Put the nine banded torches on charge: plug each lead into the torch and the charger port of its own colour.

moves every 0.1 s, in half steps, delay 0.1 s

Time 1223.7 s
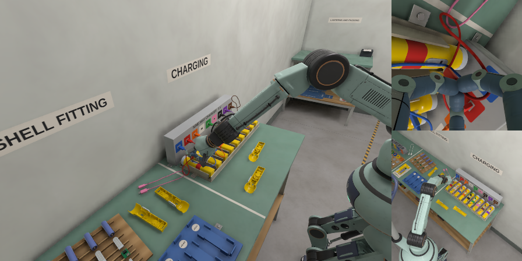C532 R491645430447575541439434544000t500494631i509503633m493504632e591543398

R500498500
R500498500t500508494
hold
hold
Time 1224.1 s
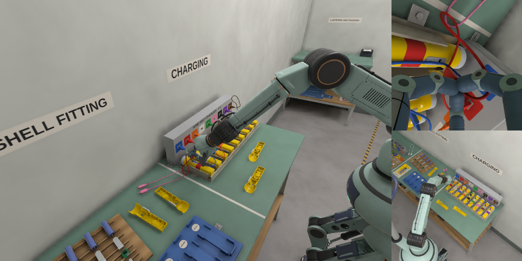C532 R491644430447575541439434544000t500494631i509503633m493504633e592542398

R500500500496498500500
R500500502490498497500
R502498504488498497500
R500496504486496497500
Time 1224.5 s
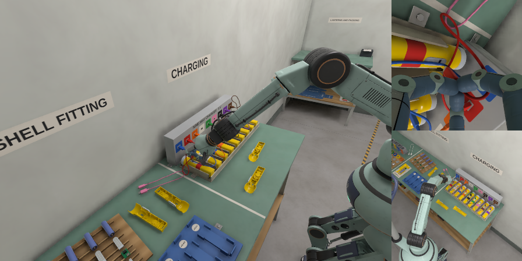C532 R491644430448577538438436545000t500494631i509503633m493504633e592542398

R500498502488496497500
R500498502490498499500
R500498502492498499500
R500498502494498499500
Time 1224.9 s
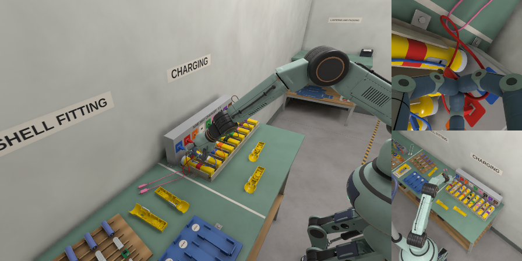C532 R491644430448580529436441550000t500494631i509503633m493504633e593541401

hold
R500500500
hold
hold
R503500506498500498500
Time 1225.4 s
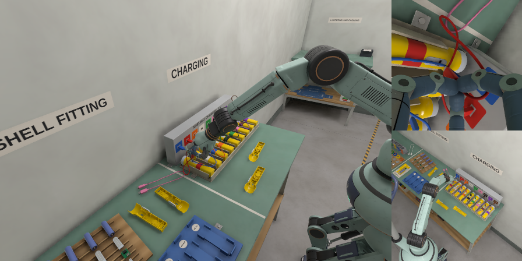C532 R491643430448581527436442551000t500494631i509503633m493504633e593541402

R509500511
R511500513496500498500
R509500513496498496500
R505506509
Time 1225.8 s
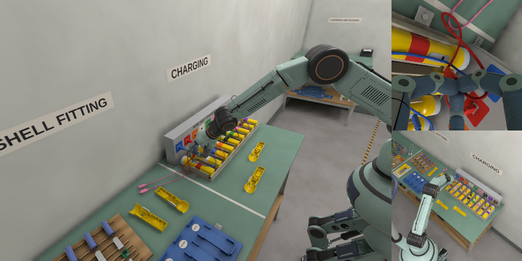C532 R493643432450583525435444552000t500494631i509503633m493504633e594541403

R502514504
R500516500
R500512500
R498506496
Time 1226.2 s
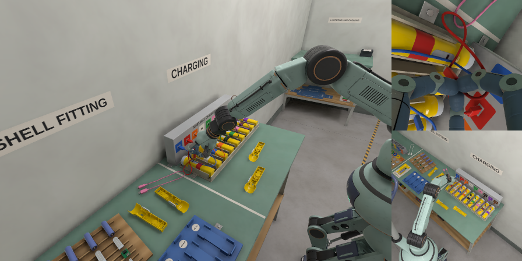C532 R494646433451583524434446551000t500494631i509503633m493504633e593542404

R495502493
R493502491
R493502489t500507495i487494490m512493490
R493502489
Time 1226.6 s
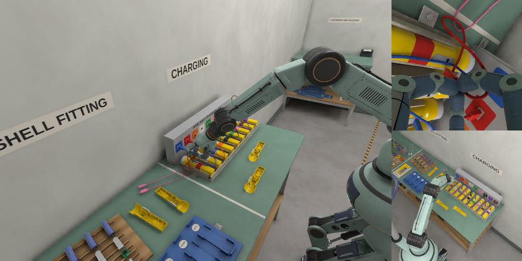C532 R493646432450583524434446551000t500494631i509503633m493504633e592543403

R495502491
R496500496t500505496i489495492m510494492
Rt500506496i488495491
R500504502m511494492
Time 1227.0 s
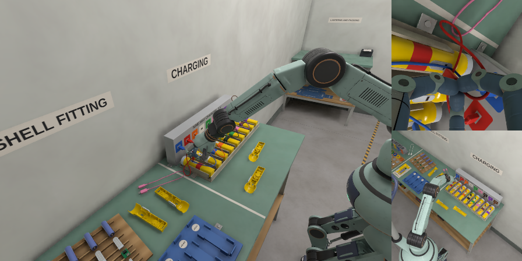C532 R492646430451583525434446551000t500494631i509503633m493504633e592543402

R500506504
R500512502m511493491
R500516500t500507495i486494489m513492490
R500516500t500508494i485493488m514491489
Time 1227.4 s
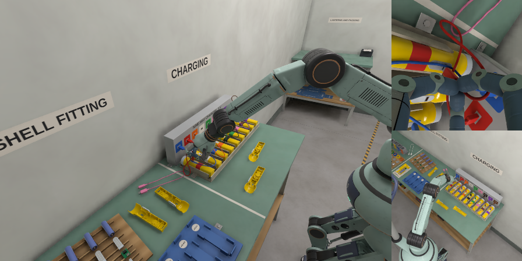C532 R491647430450583525434445551000t500495631i509504633m493505633e592544403

hold
hold
hold
hold
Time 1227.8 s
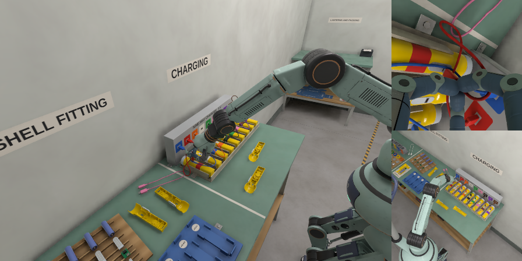C532 R491647430450583525434445551000t500495631i509504633m493505633e592544403

hold
hold
hold
R502510502
R502504502
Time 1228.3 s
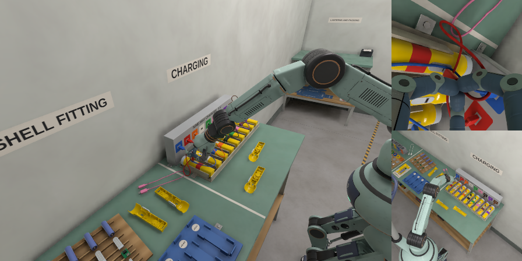C532 R491647430450583525434445551000t500495631i509504633m493505633e592544403

R500496500
R498490500
R498486500
R500486498
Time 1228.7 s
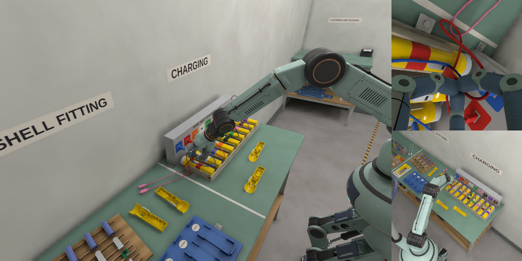C532 R491646430451583524434446551000t500495631i509503633m493505633e592543402

R500490498
hold
R498498500
hold
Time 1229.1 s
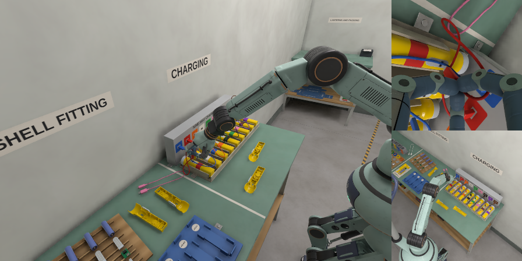C532 R491644430451583524434446551000t500495631i509503633m493505633e593542402

hold
hold
R505500507498498500500
R511498513496494500500
R513496515494492501500
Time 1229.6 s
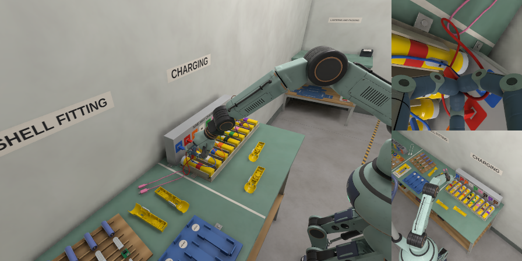C532 R492644430450584524433446551000t500495631i509503633m493505633e593542403

R511498515494492501500
R505504509
R502510504
R500514500
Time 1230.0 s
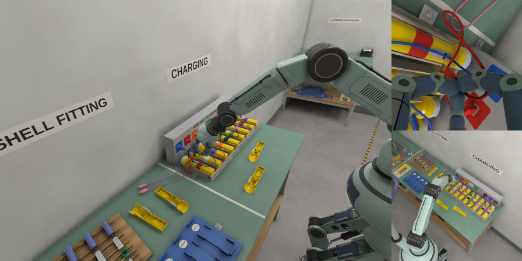C532 R494643433449584518431447550000t500495631i509503633m493505633e595540406

R500512498
R498506496
R495502493
R493500491
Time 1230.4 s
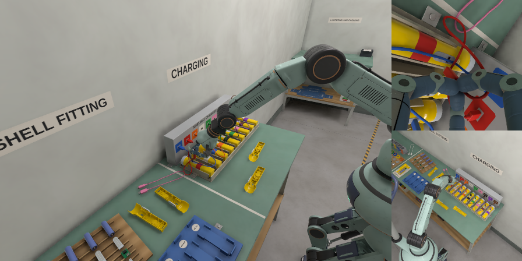C532 R494646433449584518431447550000t500495631i509503633m493505633e594541406

R493500491
R495500491
R497500492
R497500494
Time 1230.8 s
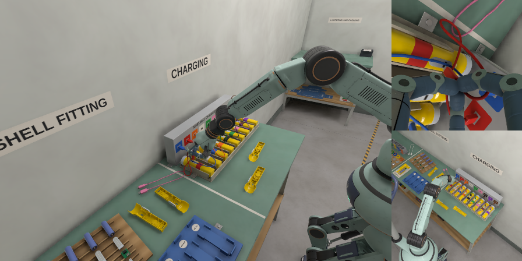C532 R492646431449584518431447550000t500495631i509503633m493505633e593542405

R498502498
R500504500
R500506504
R500510502
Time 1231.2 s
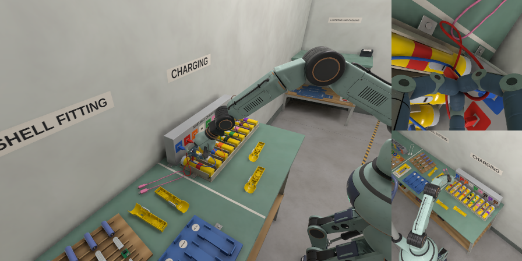C532 R492646430449584518431447550000t500495631i509503633m493505633e593543404

R500512500
R500512498
hold
hold
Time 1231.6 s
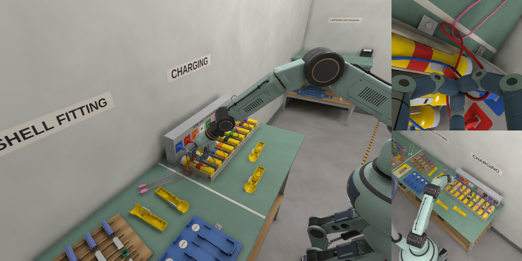C532 R492647430448584518431447550000t500495631i509504633m493505633e593543405

hold
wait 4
R500512500
R500516500
R500520500
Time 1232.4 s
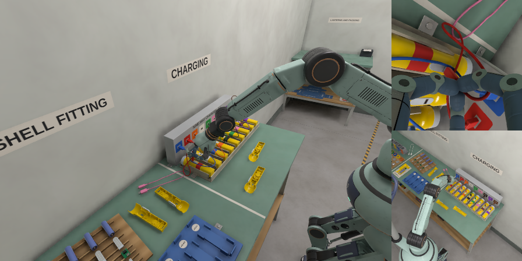C532 R492647430448584518431447550000t500495631i509504633m493505633e593543404

R498522500
R498526500
R500528500
hold
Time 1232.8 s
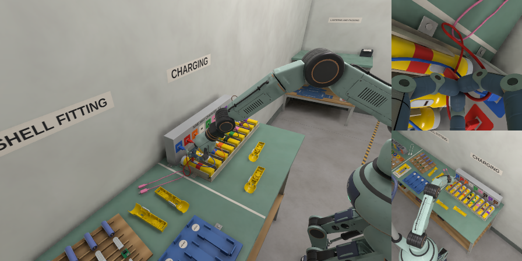C532 R491648430448583518432446550000t500495631i509505633m493506632e592544405

hold
R500512500
R500506498
R500498498
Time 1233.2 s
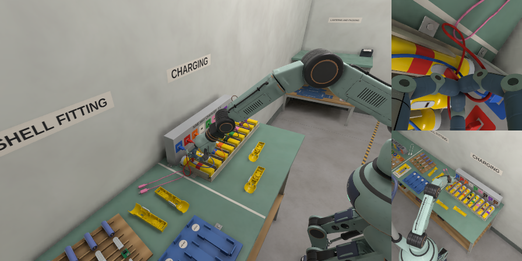C532 R492648430448584518432447550000t500495631i509505633m493506632e592544405

R500494498
R498494498
hold
R500498500
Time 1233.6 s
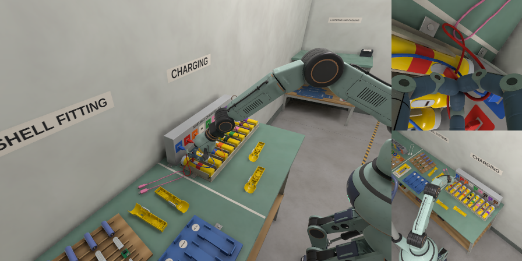C532 R491648430449584518431447550000t500495631i509504633m493505633e592544404

hold
Ri485493488
Rt500504496i490496492m509494492
Rt500495500i499501497m499500497
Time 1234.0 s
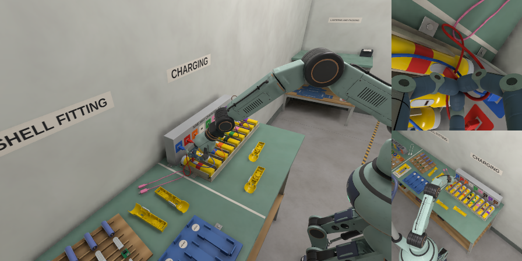C532 R492648430449584518431447550000t500494631i509503633m493505633e592544404

Rt500489501i505505499m493504499
Ri506506500m492505500
Ri506506501m493504501
Ri503502501m497502501
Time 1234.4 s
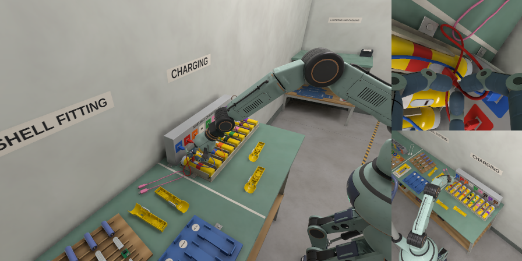C532 R492647430449584518431447550016t500484632i514508632m486508632e592543404

Rt500499500
R502496500
R513480495
R525460490
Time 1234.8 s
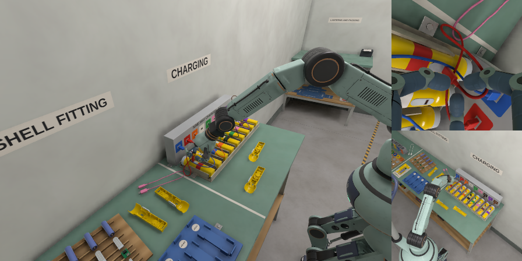C532 R492647430449584518431447550019t500483632i515509633m485509632e593543404

R537440487499496494500
R546428486495490487500
R557424493492482481500
R570424503490476475500
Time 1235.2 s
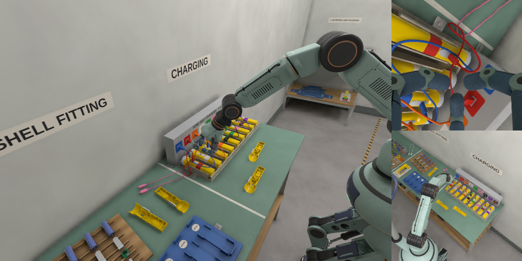C532 R501633427453587514426452547019t500483632i515509633m485509632e600532403

R583438518491470471500
R591456533491466467500
R594470543493466463500
R594476547496464461500
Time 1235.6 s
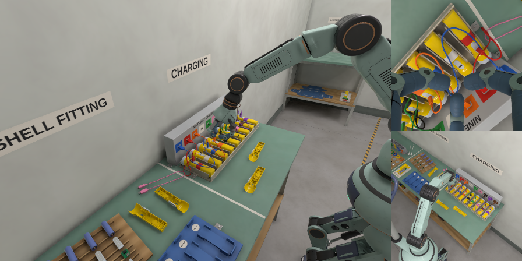C532 R523620433475597498407476527019t500483632i515509633m485509632e612521408

R594478549498462460500
R594476551502462458500
R594476549504464460500
R592478547505466464500
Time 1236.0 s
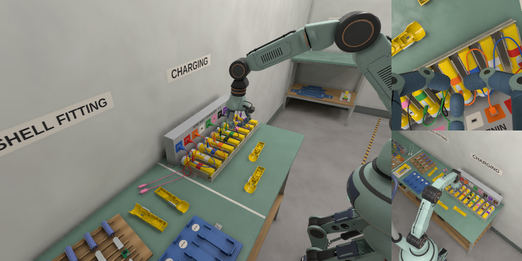C532 R544615443504600496400504500019t500483632i515509633m485509632e614520412

R588478547507468469500
R580480542508474475500
R569484535508480481500
R556488527506486484500
